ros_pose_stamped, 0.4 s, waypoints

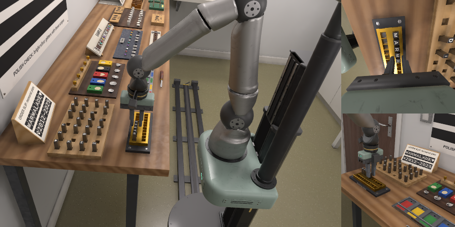R 394 3 50, 0 -1 -100, 100 -1 0, 19. Base. Camera 351 772 687, -8 -79 -60, -99 1 11
pose: {position: {x: 0.3942, y: 0.0035, z: 0.0502}, orientation: {x: 0.709, y: 0.705, z: -0.002, w: 0.002}}
gripper: {position: 0.0189}
base: {forward: 0.0000, left: 0.0000, turn_left: 0.000}

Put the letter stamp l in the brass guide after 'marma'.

pose: {position: {x: 0.3954, y: 0.0037, z: 0.0723}, orientation: {x: 0.718, y: 0.696, z: -0.002, w: 0.002}}
base: {forward: 0.0000, left: -0.0002, turn_left: 0.000}
